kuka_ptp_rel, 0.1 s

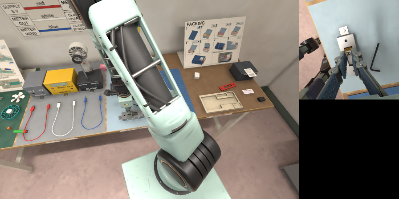R joints -24 38 -13 128 31 15 85, 389 80 58, 1 0 -100, 98 -18 1, 13. Torso joints 431. Base. Camera -13 110 755, 52 -19 -83, -35 -94 0

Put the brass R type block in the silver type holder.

PTP_REL {A1 0.24, A2 0.39, A3 0.25, A4 -0.20, A5 0.13, A6 -0.23, A7 -0.14}
GRIP(0.5)
